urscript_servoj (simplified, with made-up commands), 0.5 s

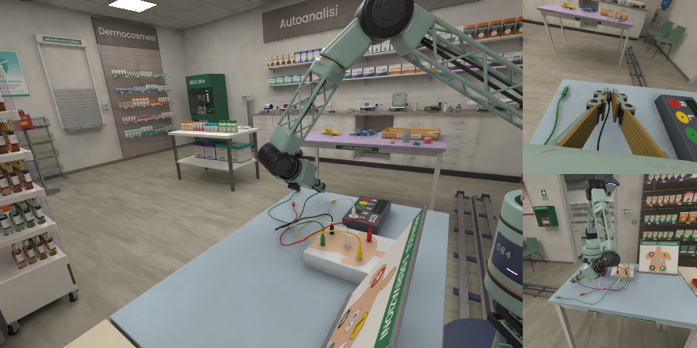R joints 4 52 95 -44 78 -29, 684 -281 61, -52 -65 -55, -79 61 4, 10. Torso joints 89. Camera 849 729 451, 7 -95 -30, -100 -5 -6
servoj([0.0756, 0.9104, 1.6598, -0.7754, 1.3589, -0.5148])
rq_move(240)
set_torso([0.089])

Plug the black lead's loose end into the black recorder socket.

servoj([0.1478, 0.7249, 1.7740, -0.5651, 1.1018, -0.7891])
rq_move(255)
